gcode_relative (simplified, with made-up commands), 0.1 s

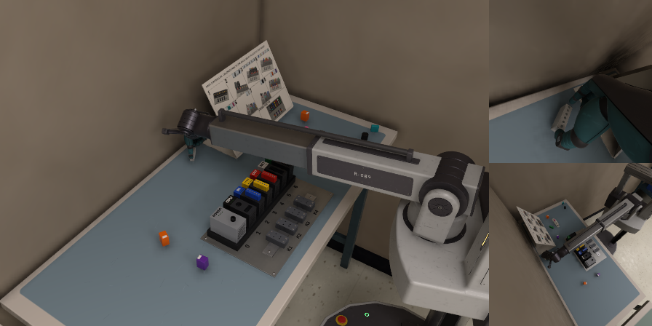R 842 -316 36, 1 0 -100, 20 -98 0, 32, tips 15 12 122, 15 81 123, 7 37 86, -9 31 78, -18 32 70. Base. Camera 340 967 1142, 18 -74 -65, -97 -24 1

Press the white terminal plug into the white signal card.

G91 G1 X-0.1 Y0.1 Z-1.9 A0.0 B0.0 C0.0 S22.9
